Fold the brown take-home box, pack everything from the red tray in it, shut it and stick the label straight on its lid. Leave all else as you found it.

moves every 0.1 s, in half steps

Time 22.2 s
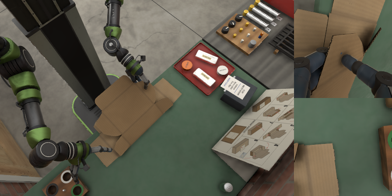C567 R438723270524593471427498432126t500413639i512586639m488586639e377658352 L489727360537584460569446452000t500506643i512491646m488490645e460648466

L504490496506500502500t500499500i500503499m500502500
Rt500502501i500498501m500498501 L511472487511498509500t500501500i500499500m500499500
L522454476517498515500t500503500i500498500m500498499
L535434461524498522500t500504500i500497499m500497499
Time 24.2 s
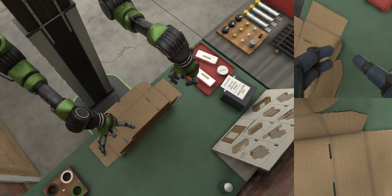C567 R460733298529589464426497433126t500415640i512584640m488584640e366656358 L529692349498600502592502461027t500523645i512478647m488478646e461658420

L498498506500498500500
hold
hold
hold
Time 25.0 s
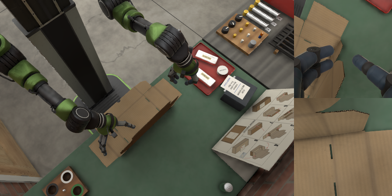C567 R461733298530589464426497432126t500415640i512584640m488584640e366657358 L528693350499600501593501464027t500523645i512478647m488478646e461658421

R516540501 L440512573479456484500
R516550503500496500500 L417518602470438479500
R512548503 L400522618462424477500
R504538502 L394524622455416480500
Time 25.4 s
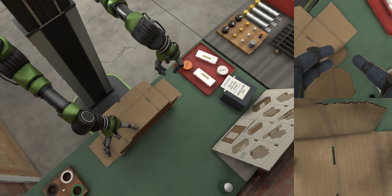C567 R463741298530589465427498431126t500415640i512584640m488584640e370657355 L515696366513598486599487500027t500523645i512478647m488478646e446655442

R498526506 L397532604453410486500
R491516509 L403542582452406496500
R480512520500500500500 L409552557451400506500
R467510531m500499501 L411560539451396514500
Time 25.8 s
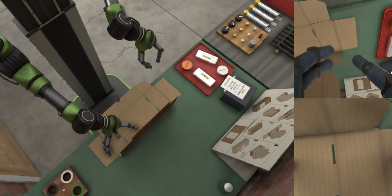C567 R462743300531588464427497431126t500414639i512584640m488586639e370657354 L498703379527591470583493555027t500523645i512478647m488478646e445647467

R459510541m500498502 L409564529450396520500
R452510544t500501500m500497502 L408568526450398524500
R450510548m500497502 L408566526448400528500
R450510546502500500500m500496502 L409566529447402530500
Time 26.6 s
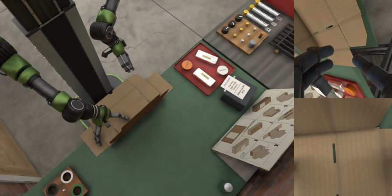C567 R451743311531588464427497432126t500415639i512582641m488587639e358654362 L470725386545577455487555582027t500523645i512478647m488478646e474643473

Rt500512506i500492504m500488506 L410600471457432539500
Rt500511505i500494503m500489505 L414606453465442535500
Rt500508504i500498501m500491505 L426594450473456530500
Rt500505503i500502499m500492504 L443572455482468525500
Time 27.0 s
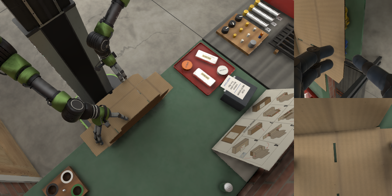C567 R451742311531588464427498431126t500417640i512576644m488586639e358654363 L457741379547575454454565560027t500523645i512478647m488478646e479648461

Rt500503502i500504498m500494503 L464544471
Rt500502501i500504498
Rt500502501i500504498m500496502
Rt500501501
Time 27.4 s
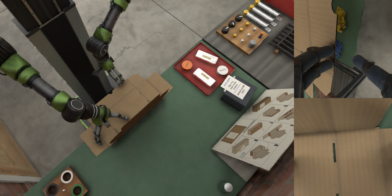C567 R451742311531588464427497431126t500416640i512580642m488586640e358654363 L454745377545576454447564555027t500523645i512478647m488478646e477650457

Rt500501501i500503499m500497502
hold
Rt500501500
hold
Rm500497501 L498500496
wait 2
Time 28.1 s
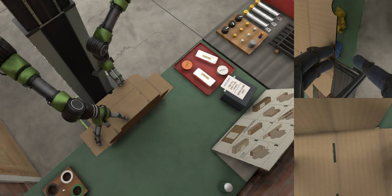C567 R451743311531588464427497431126t500415639i512583641m488586639e358654363 L454745376545577454447564556027t500523645i512478647m488478646e477650457

R494510503t500502501i500499500m500496502
Rt500504502i500497501m500494503 L500500500
Rt500506503
Rt500507504i500497502m500492504
Rt500509504i500496502m500491505 L502500496
L509498491
Rt500507503i500499500m500492504 L520494480
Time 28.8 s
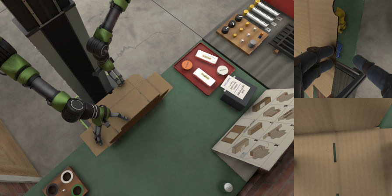C567 R451742311531588464427498431126t500416640i512578644m488586639e358654363 L455745376545577454447564556027t500523645i512478647m488478646e476650457

Rt500505503i500501500m500493504 L533490467
Rt500504502i500502499 L537478461502500502500
L535462463504502502500
Rt500503502i500501499m500494503 L529446468506502504500
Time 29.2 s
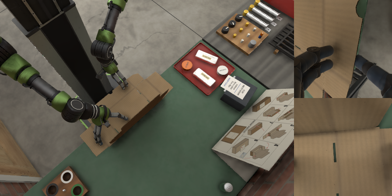C567 R451742311531588464427498431126t500416640i512579643m488586640e358654363 L460742370544578455447563556028t500523645i512478647m488478646e469650460

Rt500502501i500502499m500495502 L527434470507500507500
L531432464509500509500
Rt500502501i500502499 L538438455511500511500
Rt500503502i500501500m500495503 L547452446513500511500
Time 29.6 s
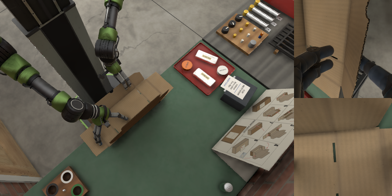C567 R451743311531588464427498432126t500416640i512581642m488586639e358654363 L465732365539582458444557560030t500526646i512478647m488478646e461651460

Rt500505503i500498501m500493504 L553470438515500513500t500496499
Rt500506503m500492504 L557492437517498515500t500495499
Rt500505503i500498501m500493504 L557512437519498518500
Rt500503502i500501500m500495503 L551524442519500516500t500494499
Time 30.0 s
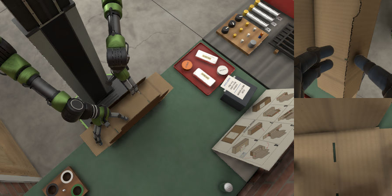C567 R451742311531588464427498432126t500416640i512579643m488586639e358654363 L474729356531589466439546564030t500525646i512478647m488478646e454655447

Rt500502501i500502499 L540528453515500511500
Ri500502499m500496502 L529526468509500507500t500495499
Rt500501500i500502499 L516518481
Rm500496502 L509512489502500500500
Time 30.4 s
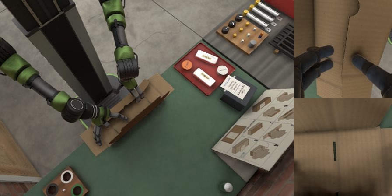C567 R451742311531588464427498432126t500416640i512581642m488586639e358654363 L479732350526593473437538568026t500522645i512478647m488478646e455657435

Rm500497502
Ri500501499
R496510504502500502500 L504508494t500499501
Rm500496502
Lt500500501
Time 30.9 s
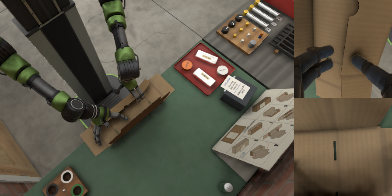C567 R451742311531588464427497432126t500416640i512583641m488586639e358654363 L479733350525593473437537568026t500521645i512478647m488478646e455657434

Rt500502502i500499501m500495503
Rt500504502i500498501m500494503 Lt500501501
Ri500497501 L502506496t500505501i500496500m500496500
Rt500503501i500499500 L500498500494500496500t500516501i500487500m500487500
Rt500502501i500501500m500495502 L491486509493504493500t500527500i500480500m500479500
Ri500501500 L476470528487506487500t500535499i500478500m500478500
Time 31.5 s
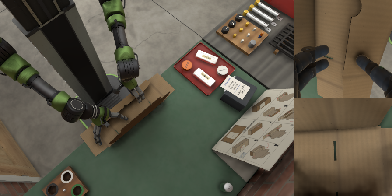C567 R451743311531588464427498432126t500416640i512581642m488587639e357654363 L479732350526592472437539568049t500534646i512468647m488468647e455657436

Rt500505503i500499501m500493504 L462454545481506482500t500530497m500484500
Ri500497501 L455444560484510481500t500520497
Ri500498501 L458442567492520481500t500499501
Rt500504502m500494503 L476454568507542483500t500489502
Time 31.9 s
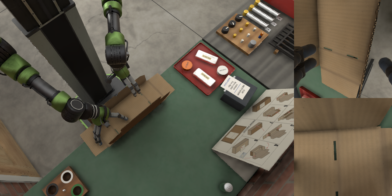C567 R451742311531588464427498432126t500416640i512579643m488587639e358654363 L472723358533587463446550568092t500562643i512453647m488453647e455654452

Rt500502501i500502499 L496468568524562480500i500499500
Rm500495503 L512482569538584479500t500493501
Rt500501500m500495502 L522492572544596478500t500497500
Ri500502499m500496502 L526498574546604478500
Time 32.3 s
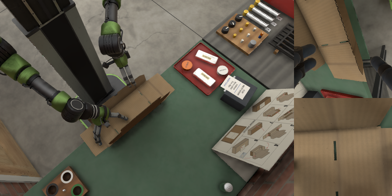C567 R451742311531588464427498432126t500416640i512581642m488587639e358654363 L473719370527589464486541590081t500550646i512452647m488452647e456651460

Rt500501500 L528500577544608480500t500499500
Rt500502501m500495503 L528502577542610481500
Rt500505503i500497501m500493504 L532504575537608485500
Rt500509505i500494503m500490505 L542512574531596491500
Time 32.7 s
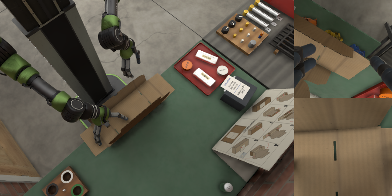C567 R451743311531588464427498432126t500416640i512582642m488587639e358654363 L477719383516595472547518586080t500549645i512452647m488452647e456647468

Rm500489505 L552526571524578496500
Rt500508504m500490505 L556550557518552501500
Rt500505503i500501500m500492504 L553570538512528503500
Rt500503501i500503498m500494503 L544582504510510503500
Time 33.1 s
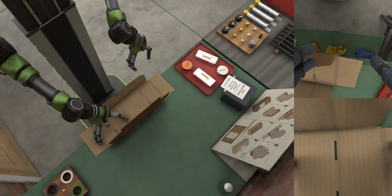C567 R451742311531588464427498432126t500417641i512577644m488586639e358654363 L486726393507598479575509565080t500549646i512452647m488452647e442644471

Rt500502501i500504498m500495503 L538580473510502501500
Rt500501500i500504498m500496502 L543562443512500499500
L550540424510498499500
Rt500500501i500502499m500497502 L549520412508498499500
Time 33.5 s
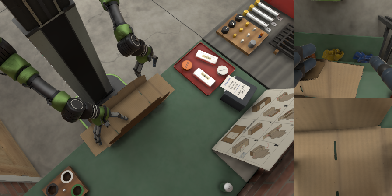C567 R451742311531588464427498432126t500417640i512581642m488586640e357654363 L493737387506599485576505565080t500549646i512452647m488452647e444651457

L540508407
Rt500502501m500496502 L510500406502500500500
Rt500501500 L479496408500500502500
Rm500497502 L449498418
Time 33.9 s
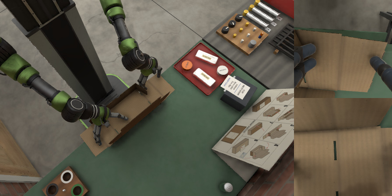C567 R451742311531588464427498432126t500416640i512582642m488586640e357654363 L496738372506599487576504565080t500549646i512452647m488452647e451655444

Ri500501500m500497502 L433500430
L434502446
Rt500499500 L449502460498500500500
L491500461496500500500
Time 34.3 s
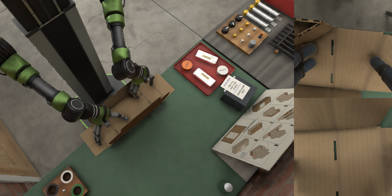C567 R451742311530588464427497432126t500416640i512583641m488586640e357654363 L486738361506599486576504565080t500549646i512453647m488452647e455657438

Rm500497501 L535496461494500498500i500499500
L583490473492500497500
L611484493490500497500
L627476522490502497500
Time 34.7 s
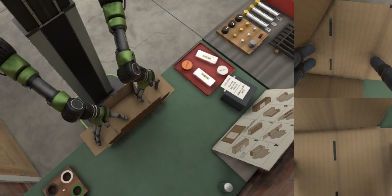C567 R451742311530588464427497432126t500415640i512583641m488586639e357654363 L496737356507598483576506565080t500549646i512452647m488452647e455657434

L633466541492502499500
L635458541
L635458523496500500500
L628466486498500500500
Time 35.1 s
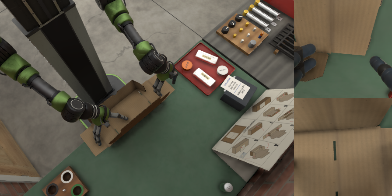C567 R451742311531588464427497432126t500415640i512583641m488586639e357654363 L518731362506597478576509564080t500549646i512452647m488452647e453657431

L616480451498500502500
L587504423498500502500
L551526414
L501542436
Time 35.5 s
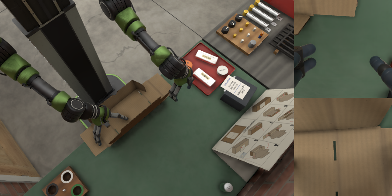C567 R451743311530588464427498432126t500415640i512583641m488586639e357654363 L534731352505597477576511564080t500549646i512452647m488452647e464657418

L462546469500500496500
L435536515501500492500
L420524548503498490500
L413512561503498490500
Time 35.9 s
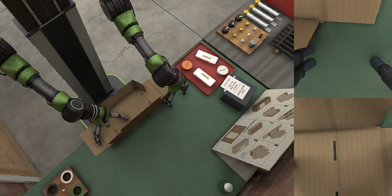C567 R451743311530588464427498432126t500415640i512583641m488586639e357654363 L526737350508597478576508564080t500549646i512452647m488452647e461657420

L409506559501498490500
L407502534
L403502506498500494500
Rt500501500i500500499 L404504476496500496500i500497499
